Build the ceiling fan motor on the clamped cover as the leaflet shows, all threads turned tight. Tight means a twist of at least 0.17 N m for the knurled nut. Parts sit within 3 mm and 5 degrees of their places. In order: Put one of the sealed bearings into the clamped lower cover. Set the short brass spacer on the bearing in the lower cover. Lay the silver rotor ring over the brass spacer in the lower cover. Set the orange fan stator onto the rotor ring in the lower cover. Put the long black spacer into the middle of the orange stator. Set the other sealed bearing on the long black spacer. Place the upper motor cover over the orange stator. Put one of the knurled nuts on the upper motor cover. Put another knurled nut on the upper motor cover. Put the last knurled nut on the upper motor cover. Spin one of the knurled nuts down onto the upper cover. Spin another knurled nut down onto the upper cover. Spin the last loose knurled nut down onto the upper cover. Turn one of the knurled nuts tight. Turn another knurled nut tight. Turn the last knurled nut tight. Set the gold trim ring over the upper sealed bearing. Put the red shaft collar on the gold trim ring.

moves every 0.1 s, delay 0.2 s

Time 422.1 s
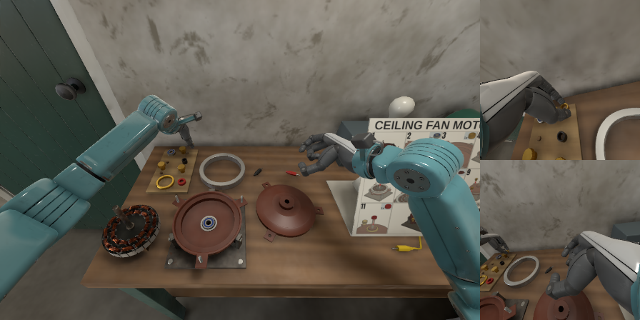C543 R535577332426564519525500597027t516518606i516576608m506544574e602595258 L455599377524597510534501406005t515468625i515439626m506456567e414570288 E500543

L516494451499519500500e473507483
L517499449499519500500e474507482
L517500449499519500500e478507483
L517501448499519500500m500500501e481507483
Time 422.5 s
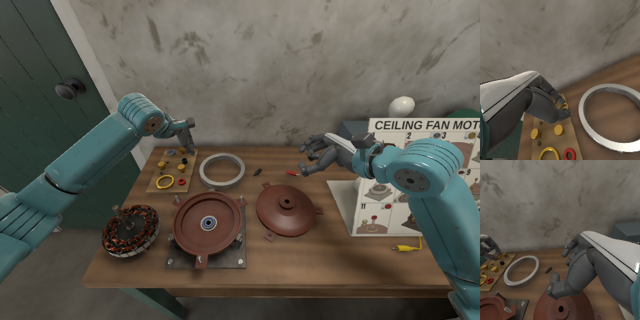C543 R535577332426564519525500597027t516518606i516576608m506544574e602595258 L460594360525597504513501401005t515468625i515439626m506456568e406572283 E500543

L517501449499519499500e483505484
L518501449499519499500
L518501449499518500500
L518502448499518500500
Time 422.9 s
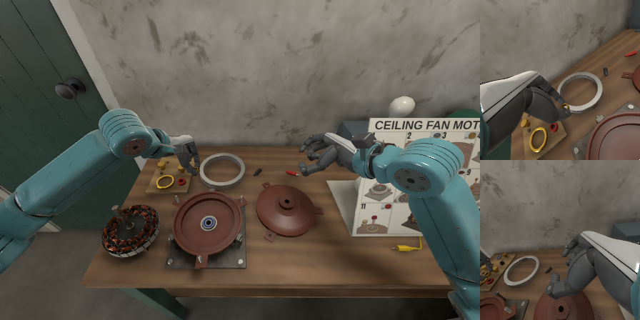C543 R535577332426564519525500597027t516518606i516576608m506544574e602595258 L468594338526597497487501401005t515468625i515439626m507456569e397575276 E500543

L517504449499519500500
L516510454499518500500
L514516460499515499500
L509519474499509499500
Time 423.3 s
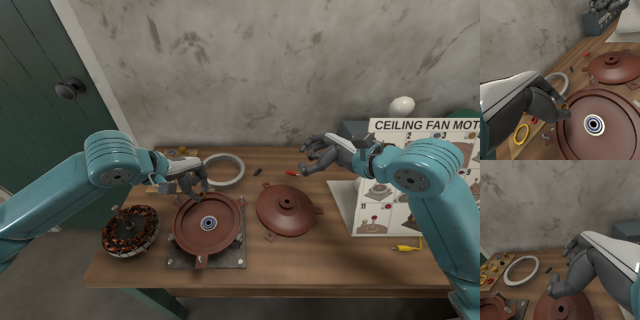C543 R535577332426564519525500597027t516518606i516576608m506544574e602595258 L475595317523597491461500408005t515468625i515439626m507456569e393577271 E500543

L504518487500504500500
L502511496500502500500
L501505499
hold
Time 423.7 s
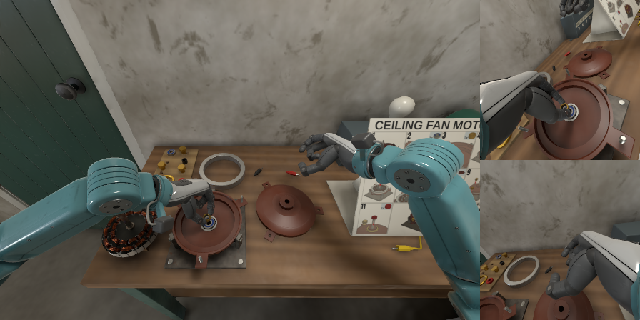C543 R535577332426564519525500597027t516518606i516576608m506544574e602595258 L479603307522597488451500413005t515468625i515439626m507456569e392581266 E500543

hold
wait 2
L501502500
L501505500
L501506500
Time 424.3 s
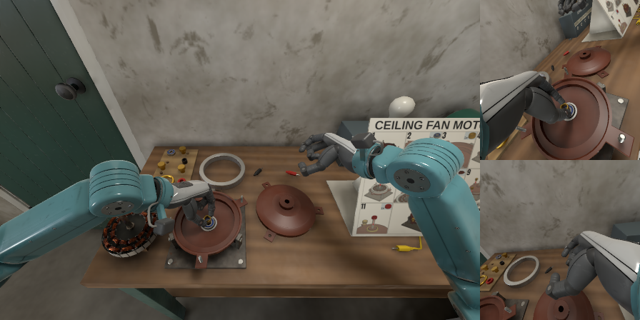C543 R535577332426564519525500597027t516518606i516576608m506544574e602595258 L479603307523597487450500413005t515468625i515439626m507456569e392581266 E500543

L500506500
hold
hold
Lt502494499i501505499
